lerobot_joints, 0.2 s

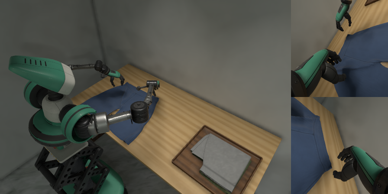R joints 97 37 -101 70 91 -34 -15, 695 -149 888, 23 -8 -97, 69 71 11, 45, tips 15 17 124, 21 77 125, 4 78 125, -13 78 122, -28 80 109. L joints 84 51 -78 104 70 -55 17, 561 114 921, 4 -2 -100, -80 60 -4, 46, tips 15 -17 125, 21 -77 125, 4 -78 125, -13 -78 122, -28 -80 109. Torso joints 226. Base. Camera -227 -924 1930, 54 51 -67, 65 -76 -5
{"right_j1.pos": 97.5, "right_j2.pos": 36.5, "right_j3.pos": -101.3, "right_j4.pos": 70.2, "right_j5.pos": 91.0, "right_j6.pos": -33.8, "right_j7.pos": -14.7, "right_grip.pos": 47, "right_thumb_x.pos": 15.0, "right_thumb_y.pos": 17.2, "right_thumb_z.pos": 123.9, "right_index_x.pos": 21.1, "right_index_y.pos": 77.3, "right_index_z.pos": 125.3, "right_middle_x.pos": 3.9, "right_middle_y.pos": 77.6, "right_middle_z.pos": 125.2, "right_ring_x.pos": -12.8, "right_ring_y.pos": 78.0, "right_ring_z.pos": 122.0, "right_little_x.pos": -27.8, "right_little_y.pos": 79.8, "right_little_z.pos": 109.4, "left_j1.pos": 84.1, "left_j2.pos": 51.3, "left_j3.pos": -77.6, "left_j4.pos": 104.0, "left_j5.pos": 70.3, "left_j6.pos": -55.2, "left_j7.pos": 17.4, "left_grip.pos": 48, "left_thumb_x.pos": 15.0, "left_thumb_y.pos": -16.7, "left_thumb_z.pos": 124.7, "left_index_x.pos": 21.3, "left_index_y.pos": -77.3, "left_index_z.pos": 125.4, "left_middle_x.pos": 4.2, "left_middle_y.pos": -77.8, "left_middle_z.pos": 125.4, "left_ring_x.pos": -12.6, "left_ring_y.pos": -78.1, "left_ring_z.pos": 121.9, "left_little_x.pos": -27.9, "left_little_y.pos": -80.2, "left_little_z.pos": 109.3, "t1.pos": 225.6, "forward.pos": 0.0, "left.pos": 0.0, "turn_left.pos": 0.0}

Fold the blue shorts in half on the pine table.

{"right_j1.pos": 96.2, "right_j2.pos": 36.6, "right_j3.pos": -100.0, "right_j4.pos": 69.3, "right_j5.pos": 93.5, "right_j6.pos": -33.9, "right_j7.pos": -19.6, "right_grip.pos": 48, "right_thumb_x.pos": 15.1, "right_thumb_y.pos": 16.6, "right_thumb_z.pos": 124.0, "right_index_x.pos": 21.4, "right_index_y.pos": 77.7, "right_index_z.pos": 125.3, "right_middle_x.pos": 3.9, "right_middle_y.pos": 77.1, "right_middle_z.pos": 125.1, "right_ring_x.pos": -12.8, "right_ring_y.pos": 78.3, "right_ring_z.pos": 122.0, "right_little_x.pos": -27.8, "right_little_y.pos": 79.4, "right_little_z.pos": 109.4, "left_j1.pos": 84.0, "left_j2.pos": 51.0, "left_j3.pos": -77.9, "left_j4.pos": 108.6, "left_j5.pos": 72.3, "left_j6.pos": -56.2, "left_j7.pos": 15.3, "left_grip.pos": 47, "left_thumb_x.pos": 15.1, "left_thumb_y.pos": -16.7, "left_thumb_z.pos": 124.8, "left_index_x.pos": 21.3, "left_index_y.pos": -77.8, "left_index_z.pos": 125.4, "left_middle_x.pos": 4.1, "left_middle_y.pos": -77.9, "left_middle_z.pos": 125.5, "left_ring_x.pos": -12.6, "left_ring_y.pos": -78.4, "left_ring_z.pos": 121.8, "left_little_x.pos": -27.9, "left_little_y.pos": -80.4, "left_little_z.pos": 109.3, "t1.pos": 225.4, "forward.pos": 0.1, "left.pos": 0.0, "turn_left.pos": 0.0}
